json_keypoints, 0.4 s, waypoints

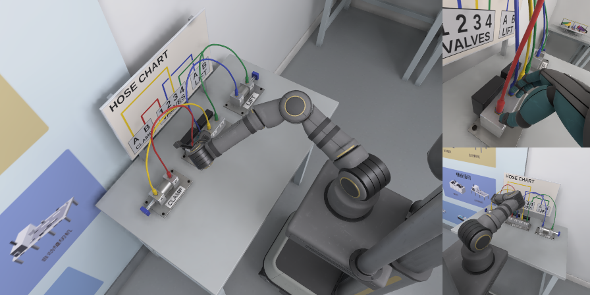R 601 75 100, 50 5 -87, 9 -100 -1, 40, tips 12 14 105, 20 66 105, 6 66 105. Base. Camera 110 510 1152, 33 -38 -86, -82 -56 -7
{"arm": {"points": [541.7, 69.0, 204.3, 598.7, 104.8, 100.5, 603.9, 45.4, 100.0], "thumb": [12.3, 13.6, 104.7], "index": [20.5, 65.7, 105.5], "middle": [5.6, 66.0, 105.5]}, "base": [0.0, 0.0, 0.000]}

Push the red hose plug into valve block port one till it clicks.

{"arm": {"points": [454.3, 34.0, 239.3, 510.7, 74.6, 135.4, 516.7, 5.3, 134.9], "thumb": [12.3, 8.6, 104.7], "index": [20.4, 69.9, 105.4], "middle": [5.6, 70.5, 105.4]}, "base": [0.8, 0.6, -0.001]}
